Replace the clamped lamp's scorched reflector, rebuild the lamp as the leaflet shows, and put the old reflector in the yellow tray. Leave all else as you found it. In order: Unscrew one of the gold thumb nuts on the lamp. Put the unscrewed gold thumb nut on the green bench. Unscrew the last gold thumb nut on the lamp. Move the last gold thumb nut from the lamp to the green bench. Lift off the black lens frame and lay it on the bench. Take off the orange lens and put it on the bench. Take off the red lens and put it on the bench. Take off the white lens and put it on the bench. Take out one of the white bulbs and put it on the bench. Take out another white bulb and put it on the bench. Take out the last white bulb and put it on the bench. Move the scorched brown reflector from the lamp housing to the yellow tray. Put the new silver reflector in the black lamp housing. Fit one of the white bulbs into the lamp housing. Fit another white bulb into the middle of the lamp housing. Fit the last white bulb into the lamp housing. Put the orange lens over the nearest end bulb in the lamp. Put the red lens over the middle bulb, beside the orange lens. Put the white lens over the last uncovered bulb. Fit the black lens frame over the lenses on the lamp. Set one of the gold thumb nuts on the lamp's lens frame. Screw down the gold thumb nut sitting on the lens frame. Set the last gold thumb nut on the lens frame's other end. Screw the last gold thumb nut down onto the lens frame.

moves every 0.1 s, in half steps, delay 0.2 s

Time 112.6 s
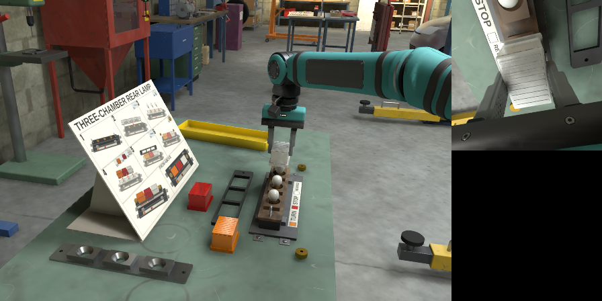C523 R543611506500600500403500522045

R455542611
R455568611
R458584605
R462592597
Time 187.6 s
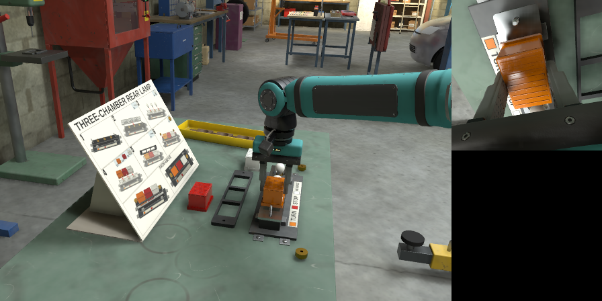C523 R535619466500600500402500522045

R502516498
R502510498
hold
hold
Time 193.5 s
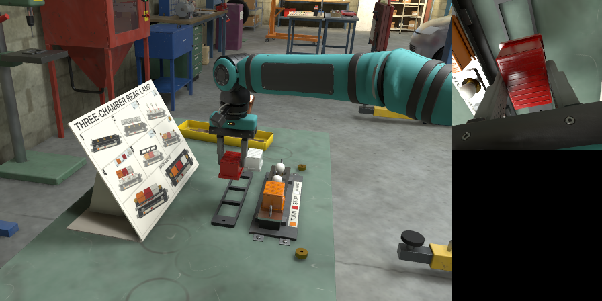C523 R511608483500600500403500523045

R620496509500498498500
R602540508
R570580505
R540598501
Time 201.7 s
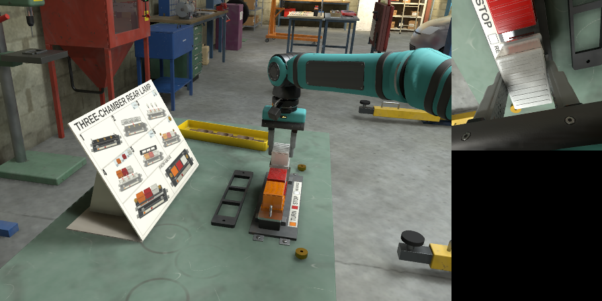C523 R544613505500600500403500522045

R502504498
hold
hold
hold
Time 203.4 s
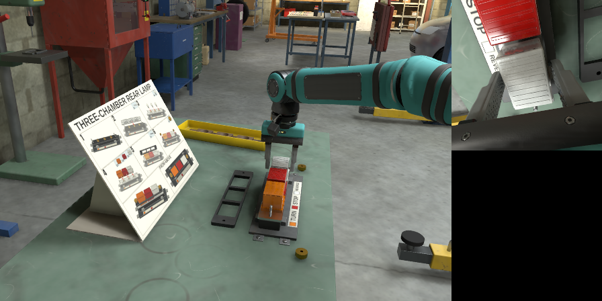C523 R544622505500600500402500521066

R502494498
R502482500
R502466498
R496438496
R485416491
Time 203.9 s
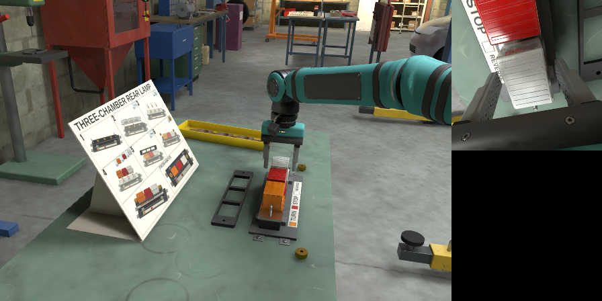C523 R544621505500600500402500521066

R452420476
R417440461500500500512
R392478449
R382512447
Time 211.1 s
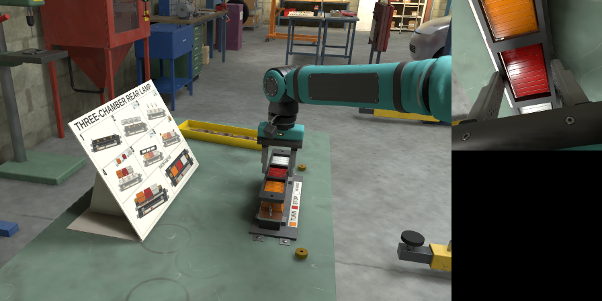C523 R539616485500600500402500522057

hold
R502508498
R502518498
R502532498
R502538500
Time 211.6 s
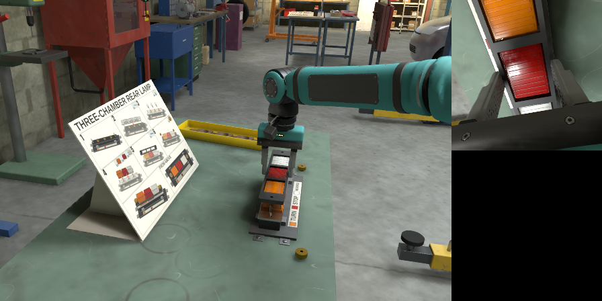C523 R539617485500600500402500522057

R502536498
R502530498
R502518498
R502508498
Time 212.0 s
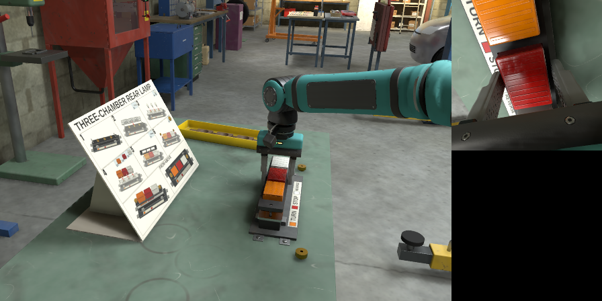C523 R539623485500600500402500522057

hold
hold
R502500500500500500521
hold
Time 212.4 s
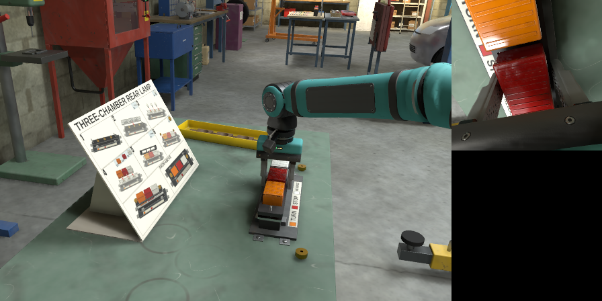C523 R539625485500600500402500522057

hold
hold
R502494498
R502484498
R502466498
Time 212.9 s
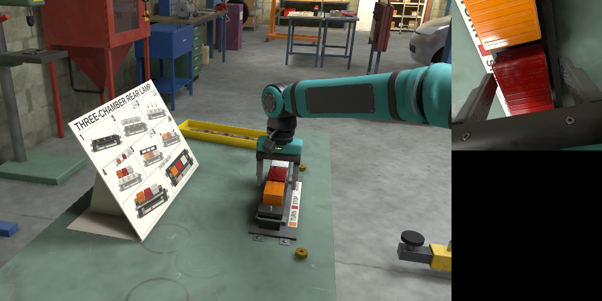C523 R539626485501600500402501522078

R502438498
R506414502
R518410527
R533420559500500502464
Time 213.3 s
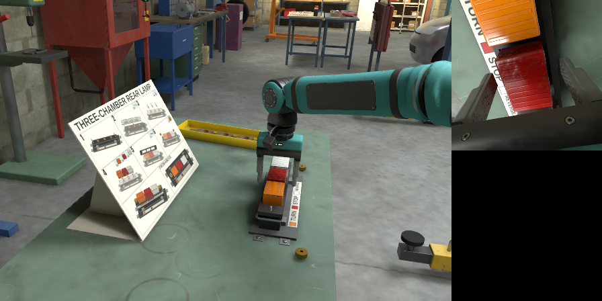C523 R539622485501600500402501522078

R547448588
R558476607500500500500
R561500615
R563518617
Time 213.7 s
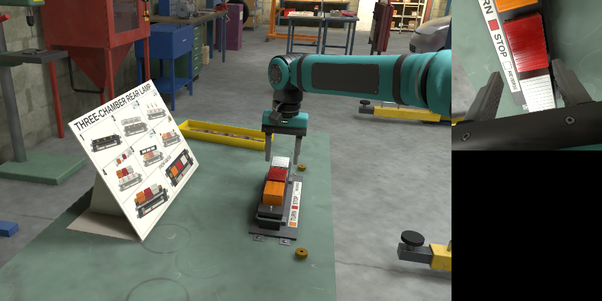C523 R543609492500600500402500522050

R563530615
R563538615
R563550611
R560558607
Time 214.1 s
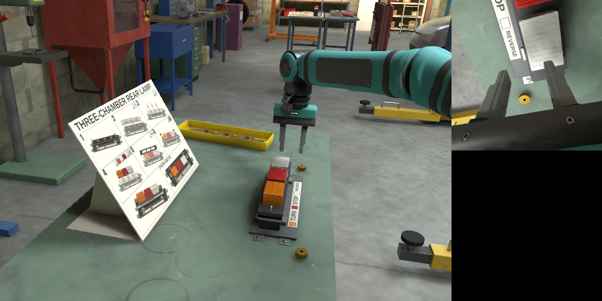C523 R553611511500600499402500522042

R553566594
R544570580
R532564557
R519552534
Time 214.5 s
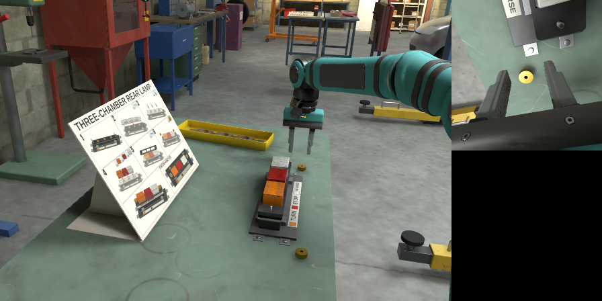C523 R562620528500600499402500522042

R511532515
hold
hold
hold
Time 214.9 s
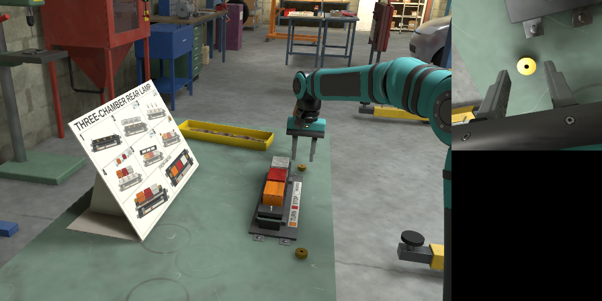C523 R566629535500600499402500522042

hold
R502512498
R502524498
R502536498
R502538498
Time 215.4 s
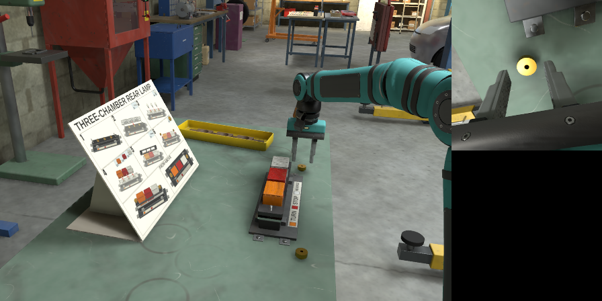C523 R566630536500600500402500522042

R502528498
R502516498
hold
hold
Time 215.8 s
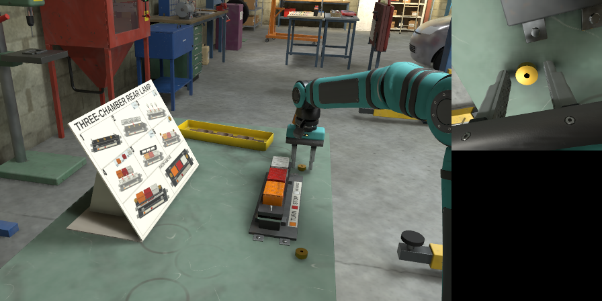C523 R566636536500600500402500522042

R502498500500502500460
R502498500500502500460
R502498498500500500460
R502500498
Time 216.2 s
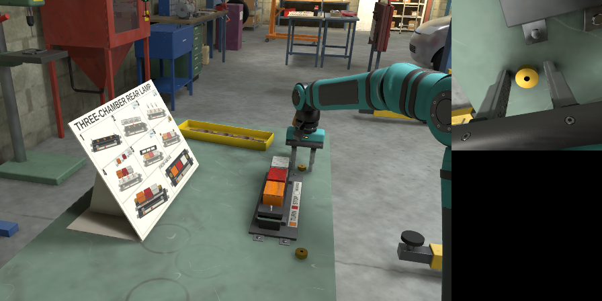C523 R566637536500600500402500522042

hold
hold
R502486498
R498468496
R485442485
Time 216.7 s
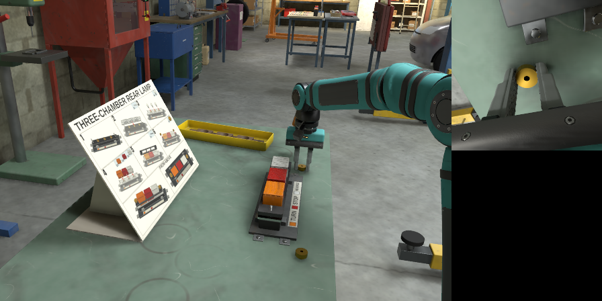C523 R566637536500600500402500522024

R468420467
R448408448
R433406435
R424424426
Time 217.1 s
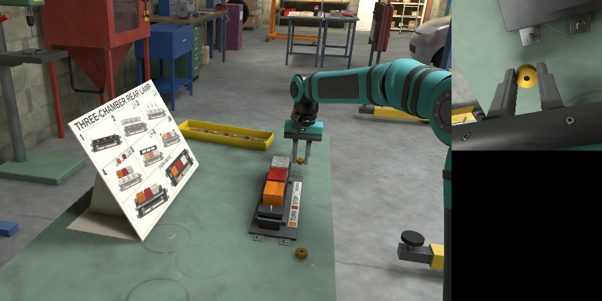C523 R564630534500600500402501522024

R424444424
R439476439
R459504459
R480514478
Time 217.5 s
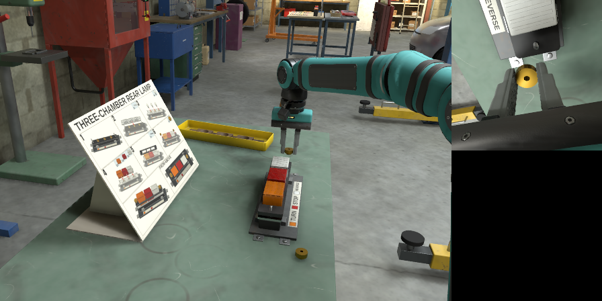C523 R551617522501600500402501522024

hold
hold
hold
hold
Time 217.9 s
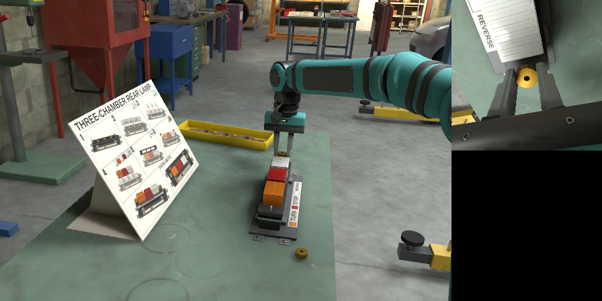C523 R547619518501600500402501522024

R504498498
R504500498
R504506498
R502512500
R502516500
R502516500
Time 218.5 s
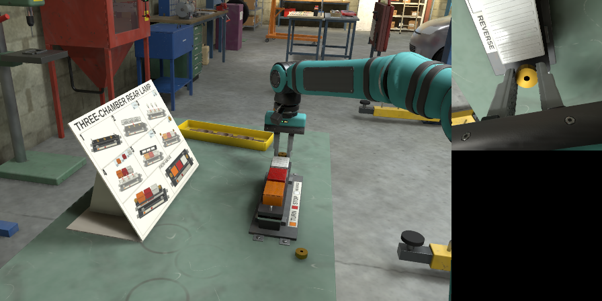C523 R547620518500600500402500522024

R502510498
hold
hold
R502502498500500500510
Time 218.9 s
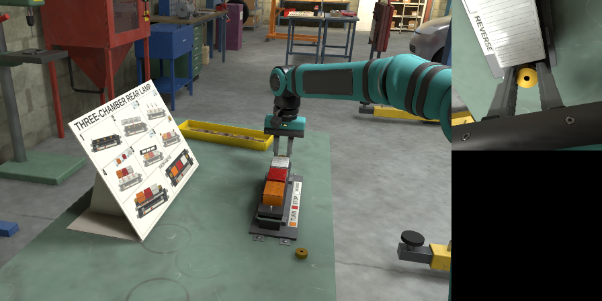C523 R547622518500600500402500522024

hold
hold
R502498498
R502494498
R502482498
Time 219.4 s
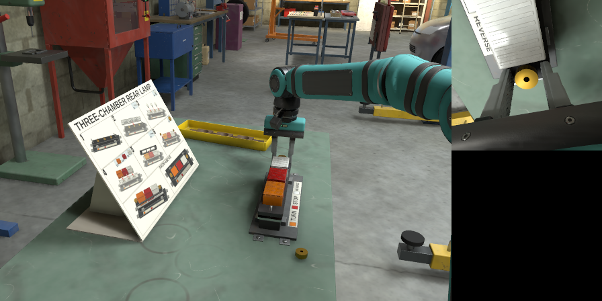C523 R547622518501600500402501522034

R502468498
R502456498
R502454498500494502500
R502464498500458502500
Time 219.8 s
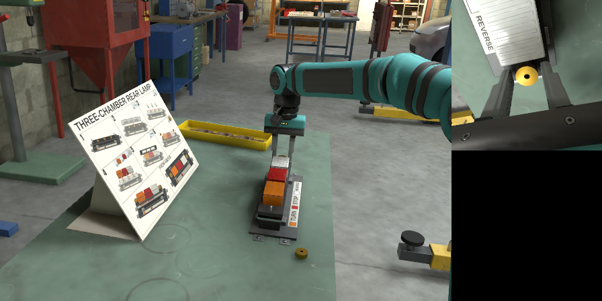C523 R547620518501600500402501522034

R502480498500418500466
R502490500500386500500
R502496500500372500500
R502496500500366502500
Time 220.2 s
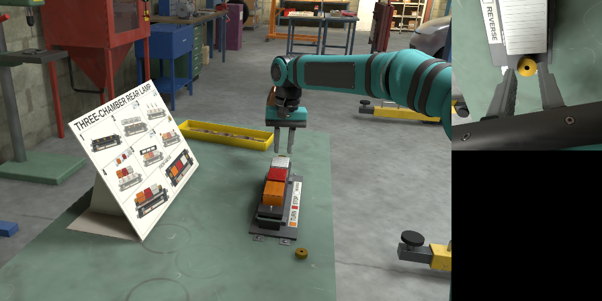C523 R547615518500600500400500496015

R504496498500366502500
R502496498500364502500
R502500498500372500500
R502510498500406500500
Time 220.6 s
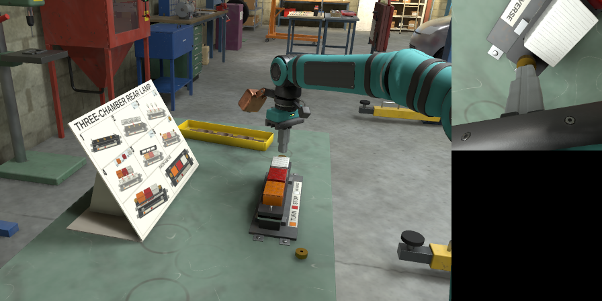C523 R547615518500600500428500431000

R502522498500446500500
R502528498
R502528498500502502500
R502520498500546502500
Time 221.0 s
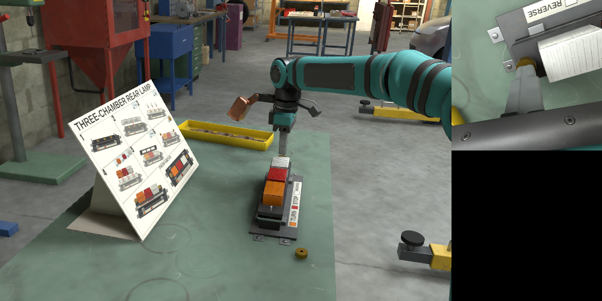C523 R547616518500600500469500405000

R502510498500592500500
R502510498500628500500
R504510498500646500500
R504510498500652500500
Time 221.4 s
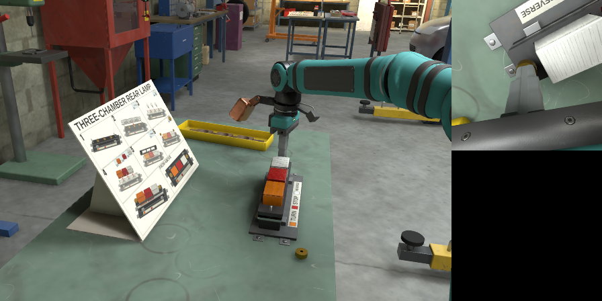C523 R547619518500600500446500416000

R504510498500654500500
R504510498500654500500
R504510498500654500500
R504510498500652500500
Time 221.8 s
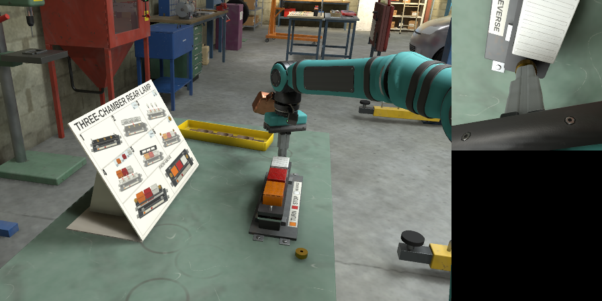C523 R547619518500600500402500482000

R502510498498652498500
R502510496498654498500
R502510496498654498500
R502510496500654500500
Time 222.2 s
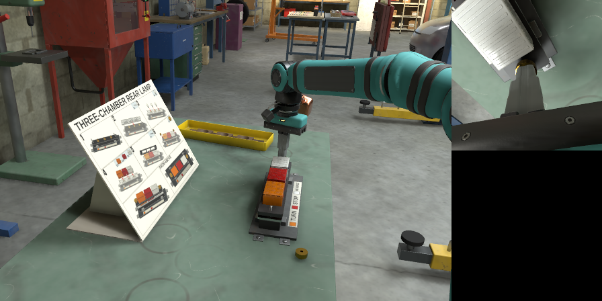C523 R547619519499600500420499561000

R502510496500654500500
R502510496498654500500
R502510496498652500500
R502510496498652500500
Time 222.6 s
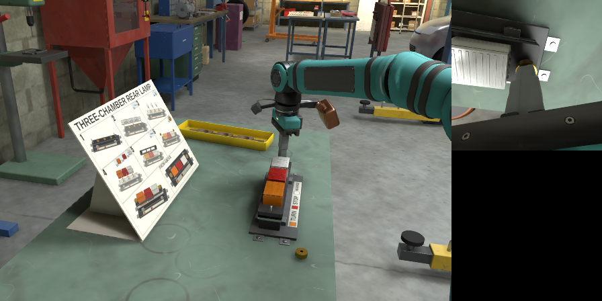C523 R547619519500600501492499600000

R502510496498646500500
R502510496498608500500
hold
hold
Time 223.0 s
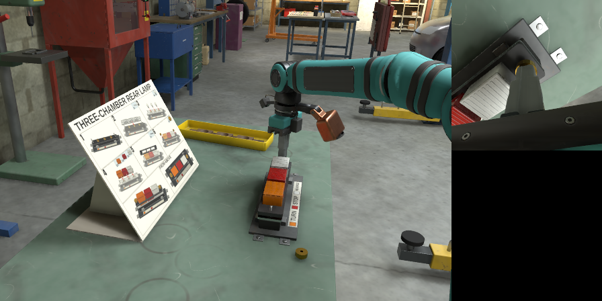C523 R547619519500600501567499574000

hold
hold
hold
R502498498
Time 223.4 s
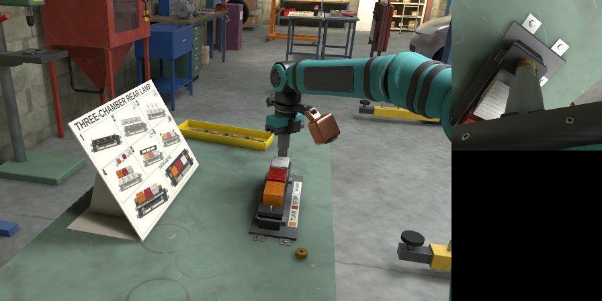C523 R547619518500600500579500561000

R502490498500494500500
R502488498500458500500
R502488496500416500500
R502490496500382500500
R502494498500366500500
R502496498500360500500
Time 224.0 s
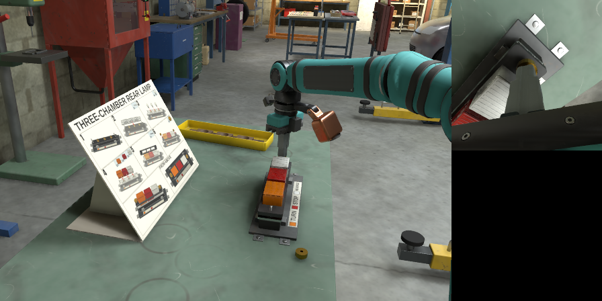C523 R547618518500600500567500574000

R502496498500358500500
R502498498500358500500
R502498498500360500500
R502498498500360502500
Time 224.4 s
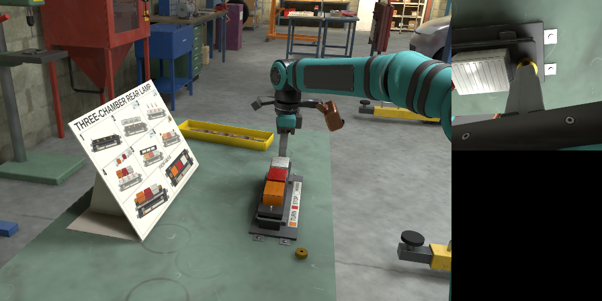C523 R547618518500600500498500600000

R502496498502360502500
R502496498502358502500
R502496498502358500500
R502498498500358500500
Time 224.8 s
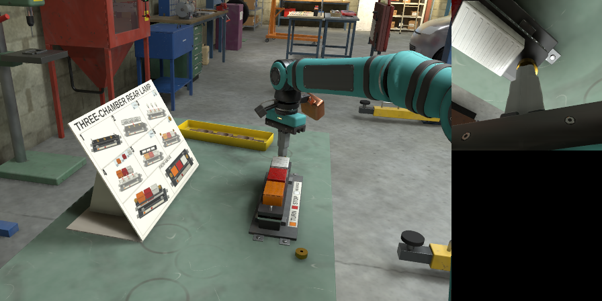C523 R547618518500600499429501570000

R502498500500360500500
R502498500500360502500
R502496498500360502500
R502496498500358502500
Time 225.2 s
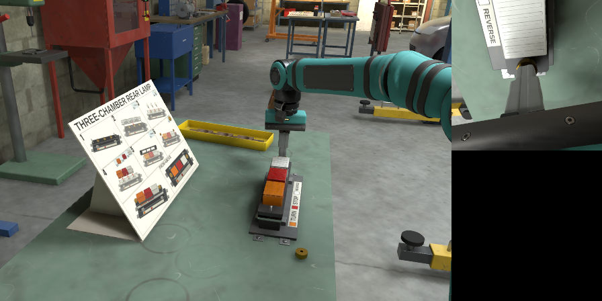C523 R547618518501600500400501499000

R502496498500358502500
R502498498500358500500
R502498498500360500500
R502498498500360500500
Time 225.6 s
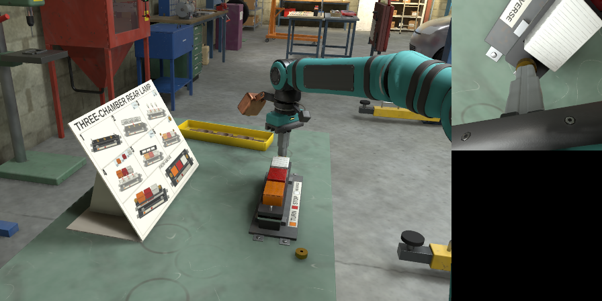C523 R547617518500600500430500429000

R502498498500360500500
R504498498498358500500
R504498498498358500500
R502496500498358500500
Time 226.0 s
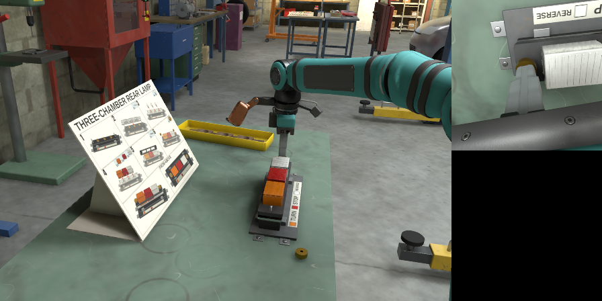C523 R547618518500600501500501400000

R502496500498360500500
R502496500500360500500
R502498498500360500500
R502498498500358500500
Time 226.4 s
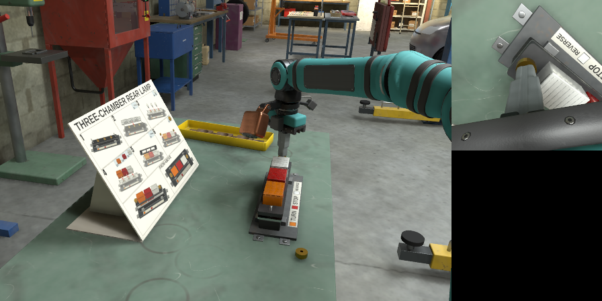C523 R547617518500600500570500429000

R502500498500366500500
R502510498500402500500
R502518498500452500500
R502518498500524498500
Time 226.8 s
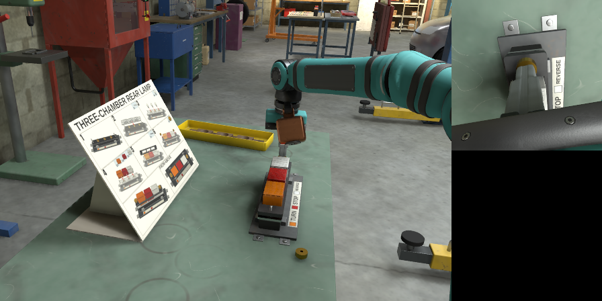C523 R547618518500600500600500498000

R502510498500584498500
R502510500498626500500
R502510500500646500500
R502510500500652500500
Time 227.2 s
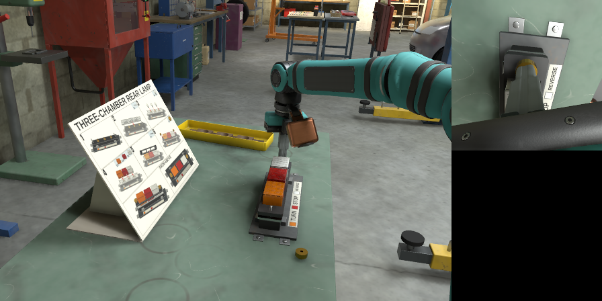C523 R547619518500600500600500504000

R502510498500654500500
R502510498500654500500
R502510498500654500500
R504510498500654500500
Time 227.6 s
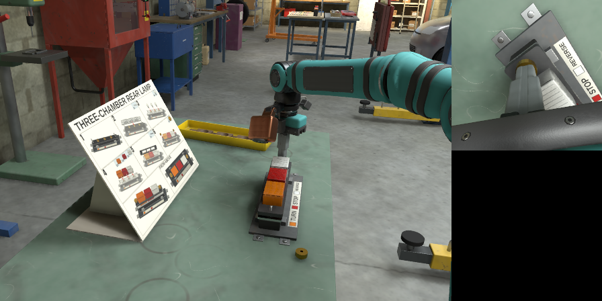C523 R547619518500600500573500431000

R504510498502654500500
R504510498502654500500
R504510498500654500500
R504510498500654500500
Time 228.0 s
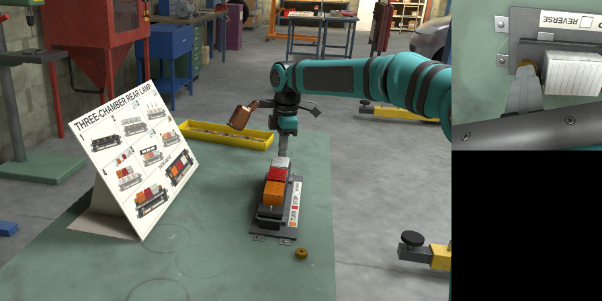C523 R547619518500600500498500400000

R504510498500654500500
R504510498500654500500
R504510496500654500500
R504510496500654498500
